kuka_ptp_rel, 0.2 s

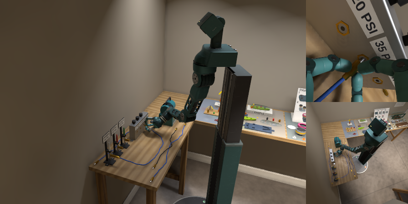R joints 69 17 60 51 -81 -12, 412 -385 895, 80 -39 -46, -18 -88 44, 12, tips 0 -18 136, 9 5 136, -12 7 136. Torso joints 805. Base. Camera 418 1358 1930, -3 -90 -43, -100 3 1

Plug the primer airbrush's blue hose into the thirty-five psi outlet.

PTP_REL {A1 -0.89, A2 0.35, A3 2.04, A4 -2.56, A5 -1.82, A6 4.25}
GRIP(0.0)
SET_thumb({thumb_x 0.0, thumb_y 5.8, thumb_z -2.9})
SET_index({index_x -6.3, index_y -4.3, index_z -4.9})
SET_middle({middle_x 6.1, middle_y -4.1, middle_z -5.0})
